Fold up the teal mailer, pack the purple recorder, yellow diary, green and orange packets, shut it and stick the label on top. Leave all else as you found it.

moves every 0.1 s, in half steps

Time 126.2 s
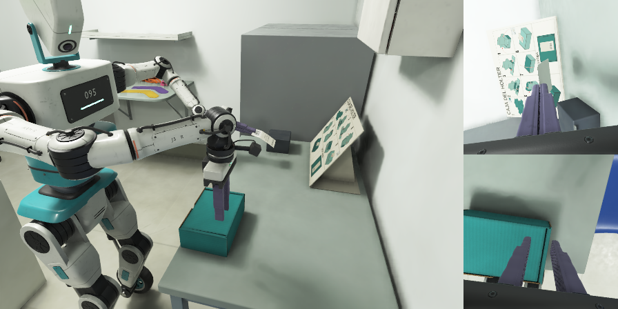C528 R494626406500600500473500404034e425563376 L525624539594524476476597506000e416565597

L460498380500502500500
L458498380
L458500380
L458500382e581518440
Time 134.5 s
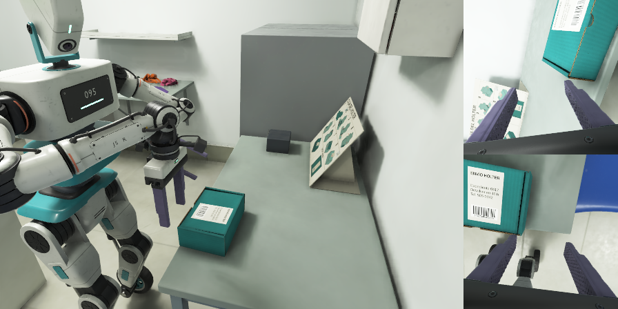C528 R462619398500600500473500404080e405563351 L473626469589538475456586473079e446602554

done
